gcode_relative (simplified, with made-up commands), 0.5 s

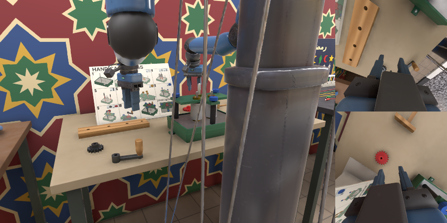R 550 -224 138, 16 -17 -97, -71 -70 1, 42. L 341 168 138, -1 0 -100, -94 -35 1, 42. Base. Camera -396 331 337, 88 -37 -29, -39 -92 -2

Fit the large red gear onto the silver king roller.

T1 G91 G1 X33.7 Y2.0 Z-27.1 A-1.9 B-2.4 C20.1 S41.6
T2 G91 G1 X-8.0 Y43.8 Z-17.2 A-0.2 B0.0 C20.1 S41.7
